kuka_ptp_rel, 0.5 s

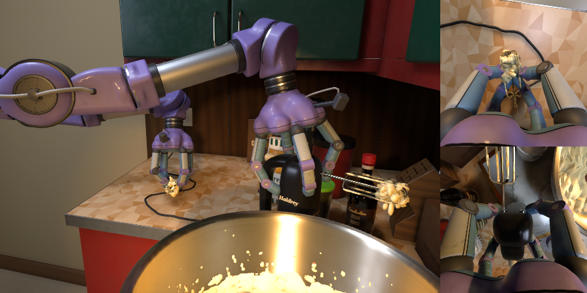R joints 78 13 28 30 -114 -129, 832 -488 198, 18 -22 -96, -86 44 -26, 79, tips 0 -46 178, 47 1 178, 1 53 179, -49 1 178. L joints 62 -20 34 54 -124 74, 704 -73 45, -15 -30 -94, -97 -15 20, 9, tips 0 16 173, 14 -5 172, 1 -13 171, -8 2 168. Camera 417 -916 433, 45 85 -28, 88 -47 1

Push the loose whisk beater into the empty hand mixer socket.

R: PTP_REL {A1 2.26, A2 -0.11, A3 -1.08, A4 0.33, A5 -1.60, A6 0.58}
R: GRIP(64.2)
R: SET_index({index_x -0.7, index_y -1.2, index_z -0.4})
R: SET_middle({middle_x -1.2, middle_y 0.0, middle_z 0.5})
L: PTP_REL {A1 0.62, A2 -0.19, A3 1.66, A4 2.41, A5 -3.51, A6 2.89}
L: GRIP(0.0)
L: SET_index({index_x 1.2, index_y 1.0, index_z 1.2})
L: SET_middle({middle_x -1.4, middle_y -3.0, middle_z 1.7})
L: SET_ring({ring_x 1.2, ring_y -1.4, ring_z -1.9})
